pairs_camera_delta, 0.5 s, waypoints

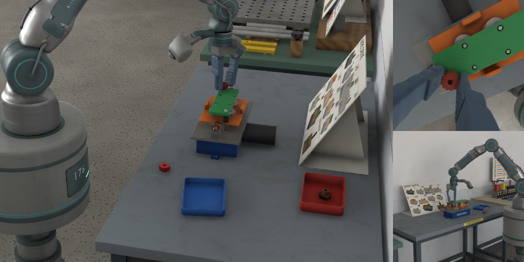R 71 -138 1989, -1 89 45, -83 24 -51, 26. Base. Camera 941, 2 -89 -46

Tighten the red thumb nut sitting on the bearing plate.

position x=+1 y=-7 z=+13 rotation rx=-0.4 ry=+61.4 rz=+31.9 grip=-26 | base forward=+0 left=+0 turn_left=+0.0
